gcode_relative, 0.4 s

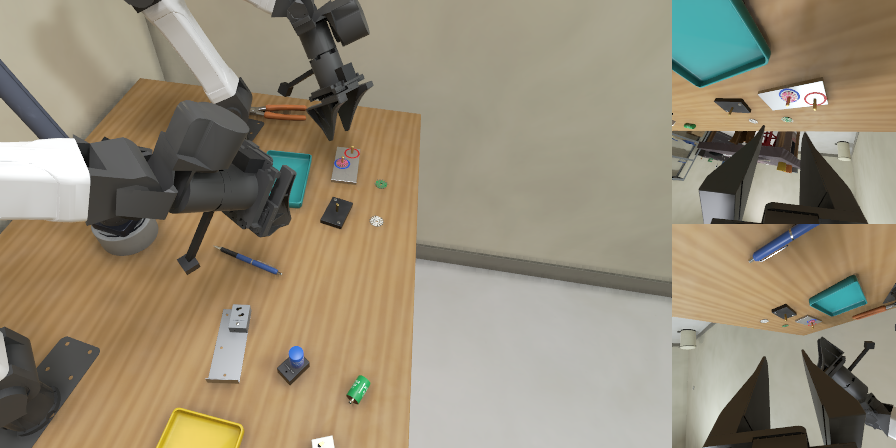R 287 32 135, 34 73 -59, -91 42 -1, 44. L 298 324 86, 53 -29 -80, 41 91 -5, 48. Camera 479 -326 597, -16 62 -77, 95 30 4

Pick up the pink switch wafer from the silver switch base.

T1 G91 G1 X-8.4 Y15.4 Z0.9 A0.7 B-0.5 C2.3 S41.3
T2 G91 G1 X-1.3 Y1.1 Z-3.1 A0.9 B-0.9 C-2.3 S45.0
